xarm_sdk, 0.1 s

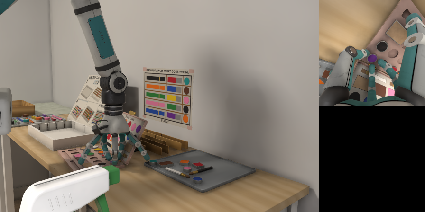R 459 84 29, 0 0 -100, 24 97 0, 33, tips 0 -24 146, 103 -34 136, 14 20 146, -15 20 146, -105 -34 136. Base. Camera 178 -809 347, 44 88 -15, 90 -44 2
arm.set_servo_cartesian([459.2, 83.9, 29.3, -180.0, 0.1, 166.0])
arm.set_gripper_position(178)
arm.move_thumb(0.0, -24.2, 146.2)
arm.move_index(103.4, -33.6, 136.2)
arm.move_middle(14.2, 19.8, 146.2)
arm.move_ring(-14.6, 20.3, 146.4)
arm.move_little(-104.7, -33.6, 135.9)
base.move(0.0, 0.0, 0.0)

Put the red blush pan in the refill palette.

arm.set_servo_cartesian([459.3, 83.9, 29.0, -180.0, 0.1, 166.0])
arm.set_gripper_position(164)
arm.move_thumb(0.0, -21.7, 146.2)
arm.move_index(112.8, -37.1, 129.4)
arm.move_middle(13.2, 17.8, 146.2)
arm.move_ring(-12.6, 17.8, 146.4)
arm.move_little(-113.2, -37.1, 129.1)
